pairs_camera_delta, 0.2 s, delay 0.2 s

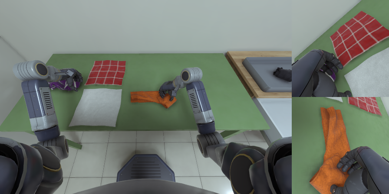R 128 4 691, 14 64 75, -78 -40 49, 39, tips 15 20 124, 21 74 125, 4 74 125, -13 74 122, -28 77 109. L -374 -68 622, 0 56 83, 0 83 -56, 52, tips 15 -14 124, 21 -80 125, 4 -80 125, -13 -81 122, -27 -83 109. Base. Head 0 56. Camera 1411, 0 -56 -83

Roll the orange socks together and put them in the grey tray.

R: position x=+0 y=+3 z=+5 rotation rx=-0.1 ry=+0.4 rz=-0.3 grip=-1 thumb thumb_x=+0 thumb_y=+1 thumb_z=+0 index index_x=+0 index_y=-1 index_z=+0 middle middle_x=+0 middle_y=-2 middle_z=+0 ring ring_x=+0 ring_y=-2 ring_z=+0 little little_x=+0 little_y=-2 little_z=+0 | L: position x=+0 y=+0 z=+0 grip=+1 thumb thumb_x=+0 thumb_y=+0 thumb_z=+0 index index_x=+0 index_y=-1 index_z=-1 middle middle_x=+0 middle_y=+0 middle_z=-1 ring ring_x=+0 ring_y=+0 ring_z=+0 little little_x=+0 little_y=+0 little_z=+0
